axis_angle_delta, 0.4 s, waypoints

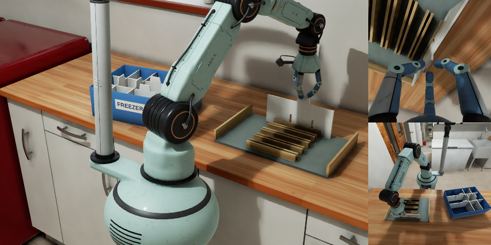R 545 -151 154, 0 -1 -100, 100 0 0, 22, tips 0 -19 146, 16 9 146, -16 9 145. Base. Camera -988 -792 882, 71 54 -46, 60 -80 -2

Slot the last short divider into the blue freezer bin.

position: 0.0 0.0 -1.9; gripper: 0.2; thumb: 0.0 0.1 0.1; index: 0.0 -0.1 0.1; middle: 0.0 0.0 0.1
base: 0.0 0.0 0.0
